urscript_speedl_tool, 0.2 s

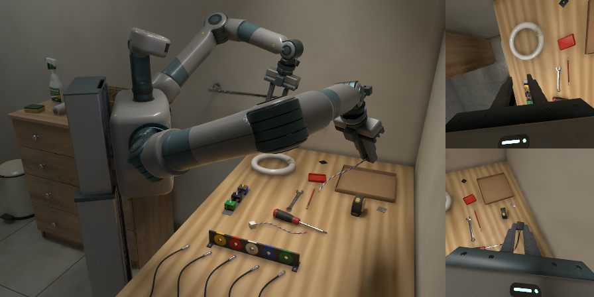R 436 492 1059, 45 83 33, 59 0 -80, 19. L 197 493 1501, -22 97 12, 87 25 -43, 40. Base. Camera 1553, 0 40 92, 100 1 0

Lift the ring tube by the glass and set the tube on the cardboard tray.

speedl(in_tool([0.003, -0.003, 0.001, 0.00, 0.00, 0.00]), a=5) # right
rq_move(255) # right
speedl(in_tool([0.004, -0.001, 0.002, 0.00, 0.00, 0.00]), a=5) # left
rq_move(175) # left
set_base([-0.001, -0.001, -0.01])
